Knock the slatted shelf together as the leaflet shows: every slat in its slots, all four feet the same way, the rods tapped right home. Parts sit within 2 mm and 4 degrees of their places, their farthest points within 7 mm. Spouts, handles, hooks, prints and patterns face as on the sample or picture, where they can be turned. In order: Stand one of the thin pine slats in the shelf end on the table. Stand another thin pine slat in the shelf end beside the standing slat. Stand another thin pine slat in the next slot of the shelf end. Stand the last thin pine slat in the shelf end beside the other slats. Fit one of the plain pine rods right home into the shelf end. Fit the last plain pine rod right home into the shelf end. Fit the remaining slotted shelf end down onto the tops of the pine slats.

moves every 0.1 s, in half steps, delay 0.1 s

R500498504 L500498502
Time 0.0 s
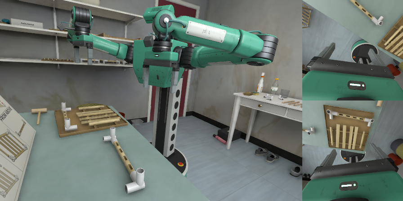C515 R416510454500600500421500561110e370469535 L508526391500600500422500562110e600484407

B501501504
B503505515
B507510530
L504500500 B510514545
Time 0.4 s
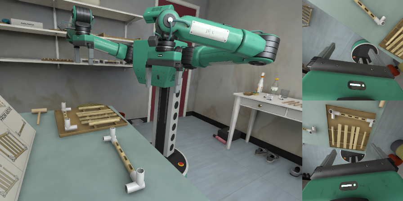C515 R419510450501600500419501559110e371469531 L513526390500600500420500560110e602484408

B512518556
B513521565
B514523570
B514523572
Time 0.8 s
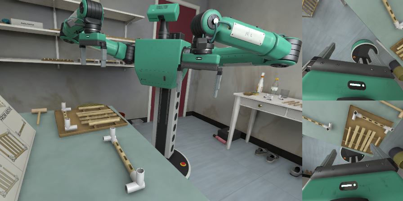C515 R441511424501600500410500544110e379470499 L545526382500600500411500545110e627484414

B515523571
B514521566
B512518558
B509514546
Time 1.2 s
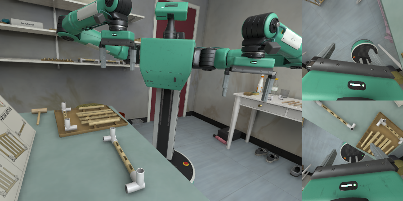C515 R474510400500600501403500524110e397469460 L583526380500600500403499525110e658484430

B507510533
R494498505 B504506518
hold
hold
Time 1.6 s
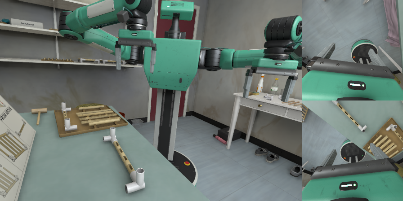C515 R488510393500600500401500516110e408469443 L599526382499600500401499517110e671484439

hold
hold
hold
R498500502
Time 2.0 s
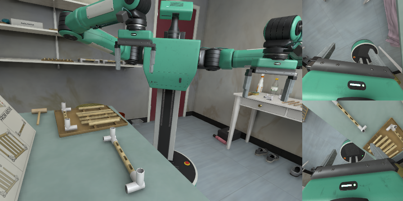C515 R487510393500600500401500516110e409469442 L598526382500600500402500517110e671484439

R493504507502502498460
R486514518504508496460
R477526528508512495460
R466542540513518491460
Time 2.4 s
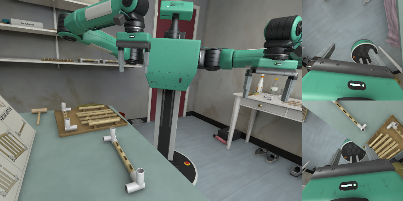C515 R485513395502600502402502520067e407471444 L598526382500600500402500517110e671484439

R455554551517524488473
R450562559519528486500
R450564559521528486500
R450564559521528486500
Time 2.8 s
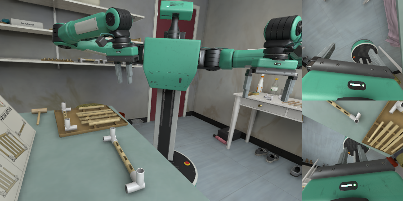C515 R476525406513598514408506538032e396480452 L598526382500600500402500517110e671484439

R452562559521528486500e442540568 L498498502
R452562559519528486500
R450562559521530486500
R449564557521530486500
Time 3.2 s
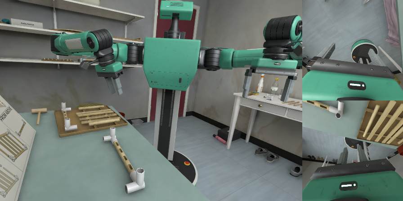C515 R465539418527593524419508558032e383489467 L598526382500600500402500517110e671484439

R451564557521528486500
R451566557519528486500
R451568555519528486500
R455568553519526488500
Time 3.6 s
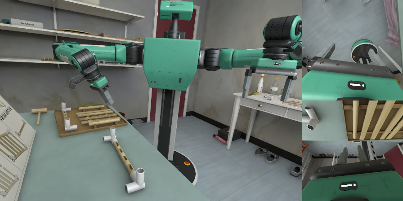C515 R455554430543585530435506575032e374497485 L598526382500600500402500517110e671484439

R459566548517524490500
R468554537513518491500
R478540524507512493500
R491526511504506498500e499500506
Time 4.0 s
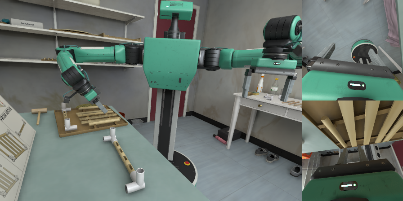C515 R446567439554578532448502585032e370502499 L598526382500600500402500517110e671484439

R498516504
R500510502
R500508502
hold
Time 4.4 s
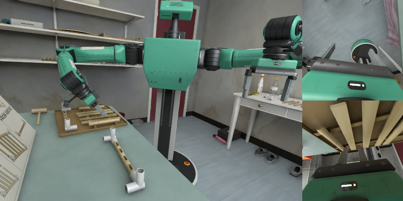C515 R446571440555577532449501586032e370502500 L598526382500600500402500517110e671484439

R500500502
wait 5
R502498504
hold
R500498502
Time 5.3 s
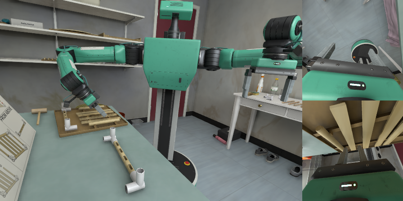C515 R446571440555577532449501586032e370502500 L598526382500600500402500517110e671484439

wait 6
R500500502
R502504500
R502510498502500500500
R502516498
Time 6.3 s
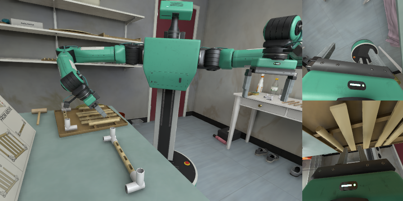C515 R446572440555577532449501586032e370502500 L598526382500600500402500517110e671484439

R502520500
R502520500
R502518500
R502514500
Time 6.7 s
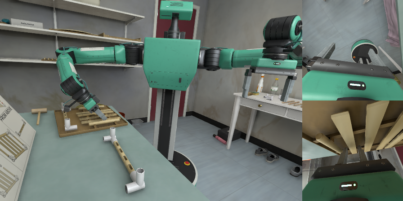C515 R446576439555577532449500586032e371504498 L598526382500600500402500517110e671484439

R500508502
hold
R500500502
R500500502500500502480
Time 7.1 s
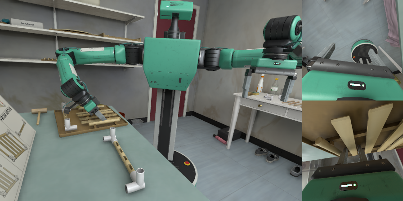C515 R446578439555577532449500586032e371505498 L598526382500600500402500517110e671484439

hold
R500498500500500500500
hold
R500498502
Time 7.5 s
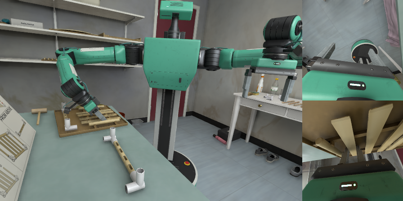C515 R446578439555577532449500586023e371505498 L598526382500600500402500517110e671484439

R500496502
R500494502
R502482502
R502470500
R507460489497500506500
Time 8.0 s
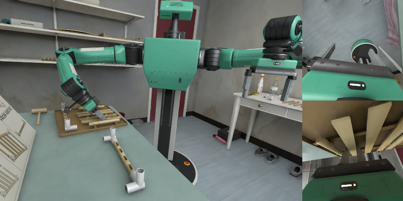C515 R446576439555577532449500586023e371504498 L598526382500600500402500517110e671484439

R514454477493500513500
R524456457488500519500
R532462439484500526500e516480436
R537466430481500532500e526478417
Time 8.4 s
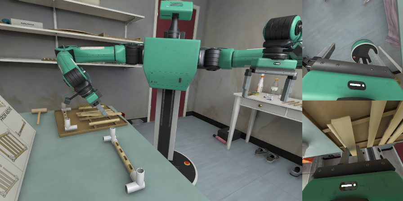C515 R449568434548583528449500586023e372502494 L598526382500600500402500517110e671484439

R539468426479500534500e533478410
R539468426479500534500e539474408
R539466424479502534500
R537464426479502534500
